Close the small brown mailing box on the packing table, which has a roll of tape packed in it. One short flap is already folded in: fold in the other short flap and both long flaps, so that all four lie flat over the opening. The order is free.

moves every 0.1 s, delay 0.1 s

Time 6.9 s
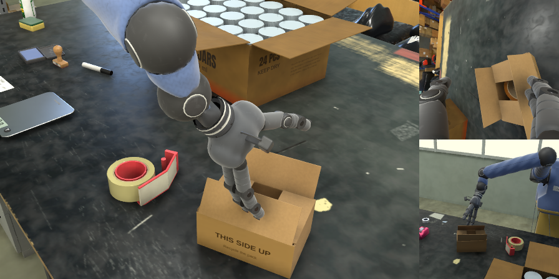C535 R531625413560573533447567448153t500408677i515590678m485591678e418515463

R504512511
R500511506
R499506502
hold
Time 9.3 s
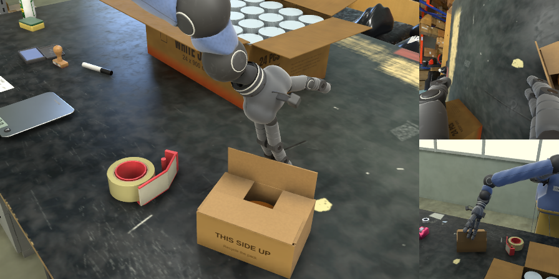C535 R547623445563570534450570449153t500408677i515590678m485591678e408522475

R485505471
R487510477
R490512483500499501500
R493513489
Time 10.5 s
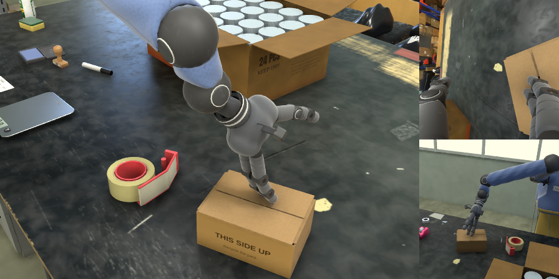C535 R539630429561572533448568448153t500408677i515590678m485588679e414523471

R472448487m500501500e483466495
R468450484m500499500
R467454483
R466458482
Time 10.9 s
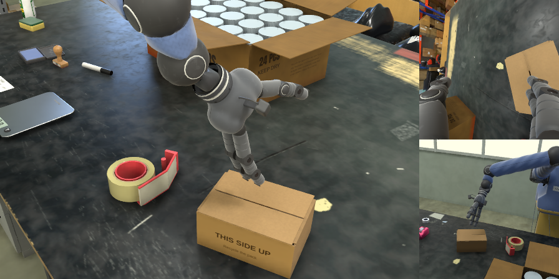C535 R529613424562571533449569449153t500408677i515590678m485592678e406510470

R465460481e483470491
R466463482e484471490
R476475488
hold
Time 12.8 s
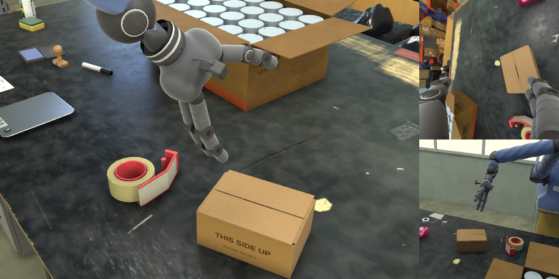C535 R513595415561571534448568448153t500408677i515590678m485591678e397495466

done
